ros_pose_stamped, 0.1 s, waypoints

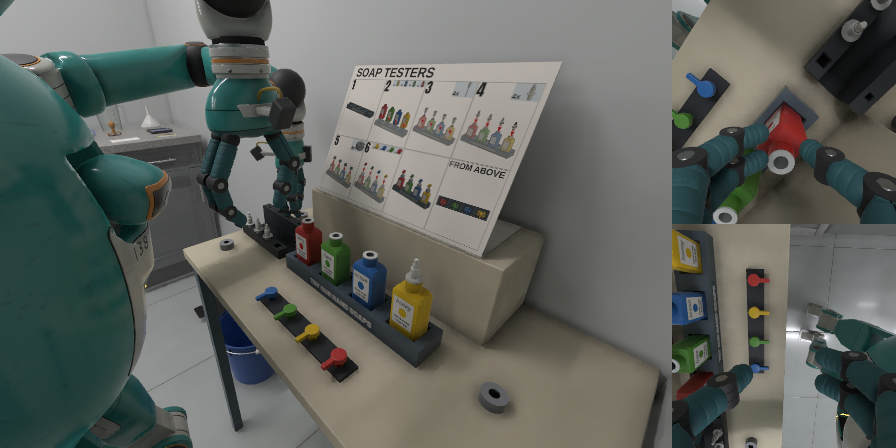R 294 -122 275, -1 0 -100, -96 -29 1, 49, tips 0 -33 145, 12 32 147, -12 32 146. L 428 98 162, 1 -1 -100, 64 77 0, 24, tips 0 21 146, 12 -20 147, -12 -20 147. Base. Camera 205 -490 427, 43 78 -44, 87 -48 0
right_pose: {position: {x: 0.2945, y: -0.1215, z: 0.2752}, orientation: {x: 0.803, y: -0.596, z: -0.003, w: 0.001}}
right_gripper: {position: 0.0487}
right_thumb: {thumb_x: 0.0000, thumb_y: -0.0335, thumb_z: 0.1455}
right_index: {index_x: 0.0115, index_y: 0.0325, index_z: 0.1467}
right_middle: {middle_x: -0.0115, middle_y: 0.0322, middle_z: 0.1464}
left_pose: {position: {x: 0.4283, y: 0.0978, z: 0.1623}, orientation: {x: 0.341, y: 0.940, z: -0.002, w: 0.006}}
left_gripper: {position: 0.0238}
left_thumb: {thumb_x: 0.0000, thumb_y: 0.0210, thumb_z: 0.1457}
left_index: {index_x: 0.0115, index_y: -0.0199, index_z: 0.1473}
left_middle: {middle_x: -0.0115, middle_y: -0.0198, middle_z: 0.1470}
base: {forward: 0.0000, left: 0.0000, turn_left: 0.000}

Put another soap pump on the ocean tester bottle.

right_pose: {position: {x: 0.2946, y: -0.1217, z: 0.2756}, orientation: {x: 0.806, y: -0.592, z: -0.003, w: 0.001}}
right_gripper: {position: 0.0488}
right_thumb: {thumb_x: 0.0000, thumb_y: -0.0330, thumb_z: 0.1455}
right_index: {index_x: 0.0115, index_y: 0.0320, index_z: 0.1467}
right_middle: {middle_x: -0.0115, middle_y: 0.0325, middle_z: 0.1464}
left_pose: {position: {x: 0.4107, y: 0.2105, z: 0.1323}, orientation: {x: 0.353, y: 0.936, z: -0.004, w: -0.001}}
left_gripper: {position: 0.0244}
left_thumb: {thumb_x: 0.0000, thumb_y: 0.0212, thumb_z: 0.1456}
left_index: {index_x: 0.0115, index_y: -0.0200, index_z: 0.1472}
left_middle: {middle_x: -0.0115, middle_y: -0.0199, middle_z: 0.1470}
base: {forward: 0.0006, left: -0.0005, turn_left: 0.000}
